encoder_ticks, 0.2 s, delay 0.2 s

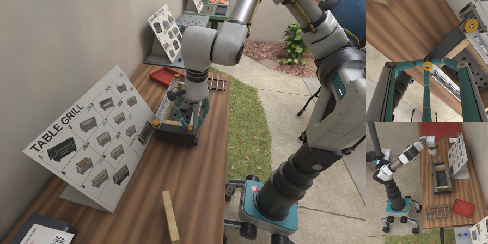R joints 135 0 -113 102 129 -64 152, 470 149 994, 0 1 -100, 39 -92 -1, 22, tips 0 -16 199, 16 10 199, -16 8 200. Torso joints 293. Base. Camera 362 583 1462, 22 -68 -70, -94 -34 3
3587,2047,762,3213,3518,1318,3777,22,0,-16,199,16,10,199,-16,8,200,293,0,0,2048

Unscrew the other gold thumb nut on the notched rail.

3486,2092,860,3224,3405,1217,3164,16,0,8,189,-13,-7,186,18,-10,183,293,0,0,2048
